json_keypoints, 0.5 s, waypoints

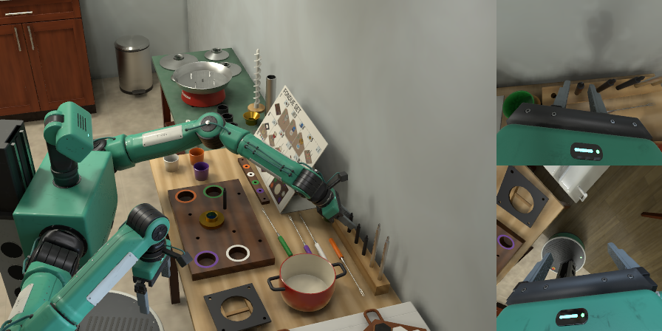R 380 -398 255, 0 0 -100, -26 -97 0, 110. L 908 78 86, 70 4 -71, 6 -100 0, 36. Base. Camera 623 -1348 1309, -2 81 -58, 100 4 2
{"right": {"points": [380.7, -397.3, 374.6, 397.1, -334.9, 254.4, 363.9, -460.6, 254.9]}, "left": {"points": [824.0, 73.5, 171.0, 909.8, 50.3, 85.7, 906.6, 106.1, 85.6]}, "base": [0.0, 0.0, 0.000]}

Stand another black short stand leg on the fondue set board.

{"right": {"points": [380.1, -397.0, 375.0, 396.6, -334.6, 254.7, 363.3, -460.2, 255.3]}, "left": {"points": [825.8, 73.0, 169.1, 911.0, 68.6, 84.2, 909.7, 88.5, 84.2]}}
